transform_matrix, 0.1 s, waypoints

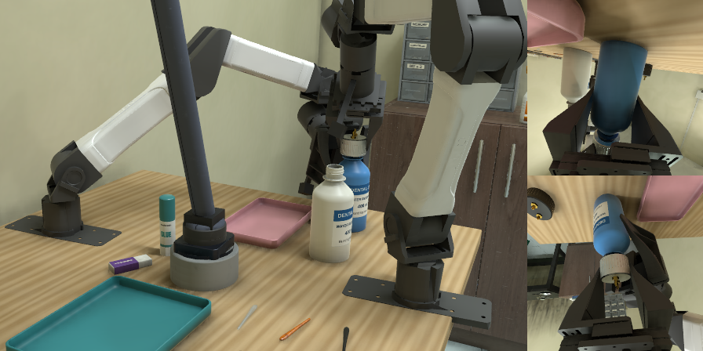R 284 -150 158, 53 7 -84, -14 99 -1, 44. L 290 -147 69, -68 -64 -36, 68 -73 2, 63. Camera -734 -354 403, 90 33 -29, 35 -94 3
right matrix: -0.834 -0.141 0.534 0.284 -0.122 0.990 0.070 -0.150 -0.539 -0.007 -0.843 0.158; gripper: 0.044
left matrix: 0.271 0.682 -0.679 0.290 0.233 -0.731 -0.641 -0.147 -0.934 0.016 -0.357 0.069; gripper: 0.063

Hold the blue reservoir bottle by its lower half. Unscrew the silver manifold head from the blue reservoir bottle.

right matrix: -0.661 -0.624 0.416 0.284 -0.535 0.781 0.322 -0.150 -0.526 -0.010 -0.850 0.158; gripper: 0.034
left matrix: 0.276 0.681 -0.678 0.290 0.234 -0.732 -0.640 -0.147 -0.932 0.018 -0.361 0.070; gripper: 0.054
